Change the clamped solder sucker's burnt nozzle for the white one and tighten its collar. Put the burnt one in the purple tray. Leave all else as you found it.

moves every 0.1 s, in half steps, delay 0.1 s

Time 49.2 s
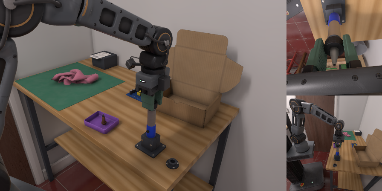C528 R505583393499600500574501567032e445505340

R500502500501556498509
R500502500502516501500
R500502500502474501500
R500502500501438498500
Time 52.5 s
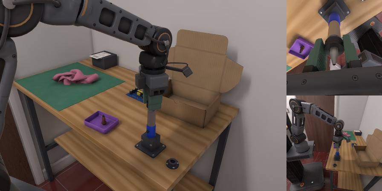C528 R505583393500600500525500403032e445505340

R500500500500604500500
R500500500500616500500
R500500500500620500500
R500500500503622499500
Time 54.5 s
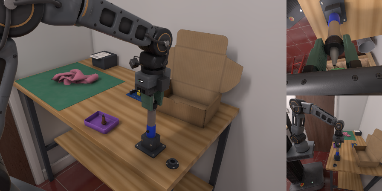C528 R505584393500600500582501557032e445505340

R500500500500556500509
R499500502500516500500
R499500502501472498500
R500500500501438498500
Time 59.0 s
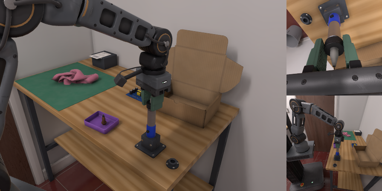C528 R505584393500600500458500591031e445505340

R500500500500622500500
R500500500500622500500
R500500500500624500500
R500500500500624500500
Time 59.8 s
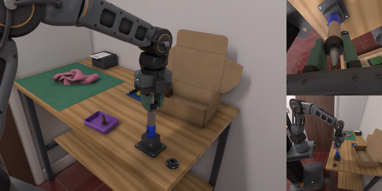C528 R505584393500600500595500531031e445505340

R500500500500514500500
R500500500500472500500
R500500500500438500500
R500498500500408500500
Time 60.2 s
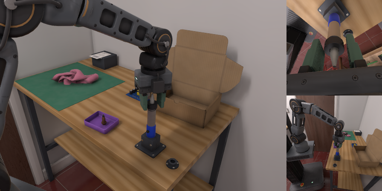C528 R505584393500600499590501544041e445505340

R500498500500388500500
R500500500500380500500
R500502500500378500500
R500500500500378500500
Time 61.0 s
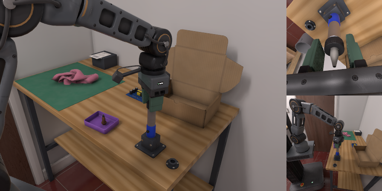C528 R505584393500600500442500581041e445505340

R500500500498378499500
R500500500500376500500
R500500500500376500500
R500500500500378500500
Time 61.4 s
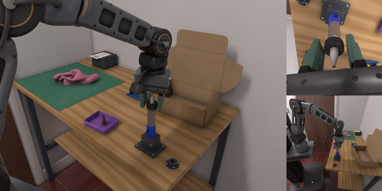C528 R505584393500600500400500505041e445505340

R499500502500378500500
R502500501500378500500
R500500500498376499500
R500500500499376497500
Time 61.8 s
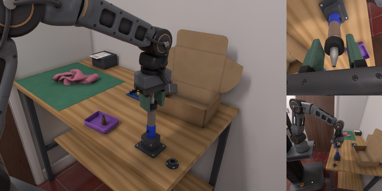C528 R505584393500600500434500425041e445505340

R500500500500380500500
R500498500500398500500
R500500500500420500460
R500500500500454500460
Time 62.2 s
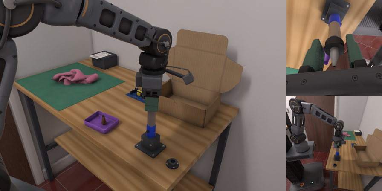C528 R504584393500600500507500400041e445505340

R500500500500484500460
hold
R500500500500502500465
hold
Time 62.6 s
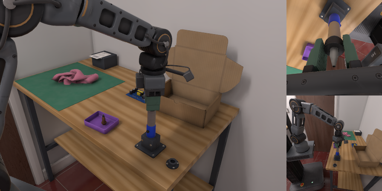C528 R505584393500600500510500400031e445505340

hold
R500500500500500500500
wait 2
R500500500500528500500
R500500500500560500500
R500500500500590500500
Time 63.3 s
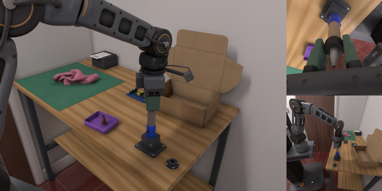C528 R505584393500600500496500400031e445505340

R500500500500606500500
R500500500500614500500
R500500500502616501500
R500500500502616501500
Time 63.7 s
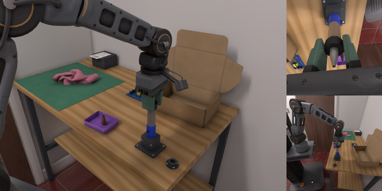C528 R505584393500600500428500431031e445505340

R500500500502616501500
R500500500500616500500
R500500500501616498500
R500500500501616498500
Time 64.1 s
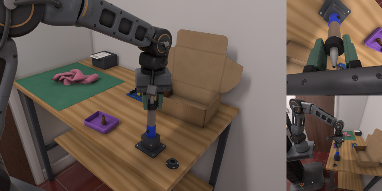C528 R505584393500600499402500519031e445505340

R500500500503618499500
R500500500501618498500
R500500500500616500500
R500500500500616500500
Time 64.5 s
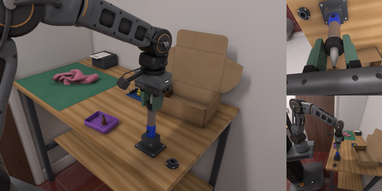C528 R505584393500600500441500581031e445505340

R500500500502616501500
R500500500502616501500
R500500500502616501500
R500500500501616498500
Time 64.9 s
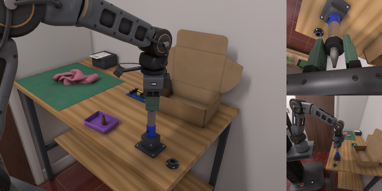C528 R505584393500600499521501598031e445505340

R500500500501612498500
R500500500503590499500
R500500500503568499500
R500500500501556498500
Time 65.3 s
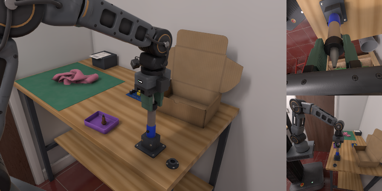C528 R505584393499600500581501559031e445505340

R500500500501552498500
R500500500501552498500
R500500500501552498500
R500500500501552498500
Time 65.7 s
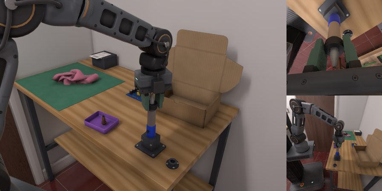C528 R505584393499600500597501524031e445505340

R500500500501552498500
R500500500501552498500
R500500500500500500500
hold
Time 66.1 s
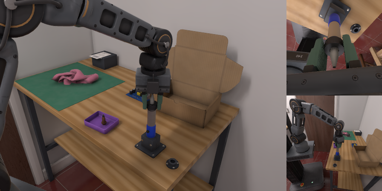C528 R505584393499600500600501491031e445505340

hold
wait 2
R500500500500498500519
hold
hold
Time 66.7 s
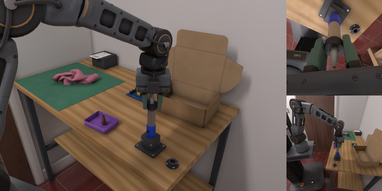C528 R505584393499600500600501500031e445505340

hold
hold
hold
hold
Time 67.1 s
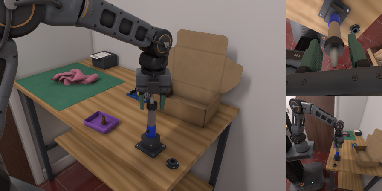C528 R505584393499600500600501501050e445505340

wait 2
R500484500500500500540
R500466500500500500540
R498444499501500498540
R497430496500500500540
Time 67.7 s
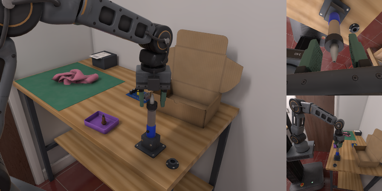C528 R505580393500600500600500501050e443504338

R486426487500500500539
R474434476
R459446465
R455458461
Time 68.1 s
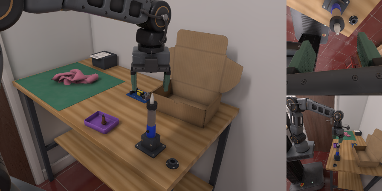C528 R501565389500600500600500501086e436501332

R461472466
R474482476
R487492490
hold
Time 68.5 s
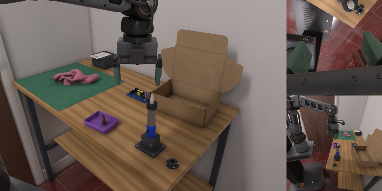C528 R493559383500600500600500501093e430499327

hold
hold
hold
hold
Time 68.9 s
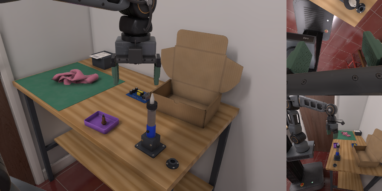C528 R493559383500600500600500501093e430499327

hold
hold
hold
hold
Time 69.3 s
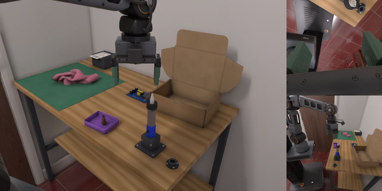C528 R493559383500600500600500501093e430499327

hold
hold
hold
hold
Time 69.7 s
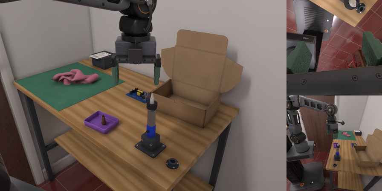C528 R493559383500600500600500501093e430499327

done
